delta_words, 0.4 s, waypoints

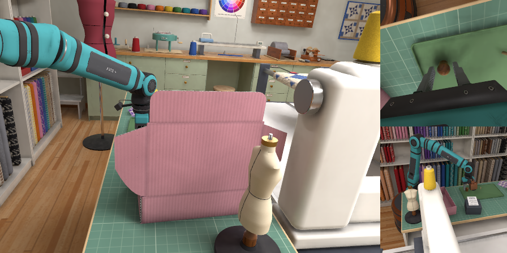R -151 455 955, 0 100 0, -16 0 99, 44. Camera 487, 3 37 93, 100 -8 0

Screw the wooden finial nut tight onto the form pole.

R down 3 tipaway 0 close 40
